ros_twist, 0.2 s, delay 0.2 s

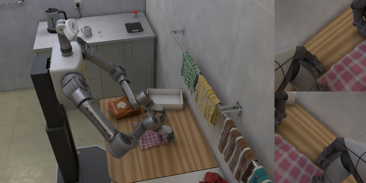R 593 -270 22, -1 -1 -100, 100 8 -1, 29, tips 15 28 134, 24 73 136, 7 74 135, -11 74 132. L 590 -86 22, -1 0 -100, -100 8 1, 30, tips 15 -28 134, 25 -74 136, 6 -74 136, -11 -74 131. Base. Camera 240 -1406 1400, 12 76 -63, 98 -18 -3

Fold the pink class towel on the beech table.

right_twist: {linear: {x: 0.000, y: 0.002, z: -0.010}, angular: {x: 0.00, y: 0.00, z: 0.00}}
right_gripper: {position: 0.029}
right_thumb: {thumb_x: 0.000, thumb_y: 0.000, thumb_z: 0.000}
right_index: {index_x: 0.000, index_y: 0.000, index_z: 0.000}
right_middle: {middle_x: 0.000, middle_y: 0.000, middle_z: 0.000}
right_ring: {ring_x: 0.000, ring_y: 0.000, ring_z: 0.000}
left_twist: {linear: {x: -0.001, y: 0.000, z: -0.010}, angular: {x: 0.00, y: 0.00, z: 0.00}}
left_gripper: {position: 0.030}
left_thumb: {thumb_x: 0.000, thumb_y: 0.000, thumb_z: 0.000}
left_index: {index_x: 0.000, index_y: 0.000, index_z: 0.000}
left_middle: {middle_x: 0.000, middle_y: 0.000, middle_z: 0.000}
left_ring: {ring_x: 0.000, ring_y: 0.000, ring_z: 0.000}
cmd_vel: {linear: {x: 0.000, y: 0.000}, angular: {z: 0.00}}
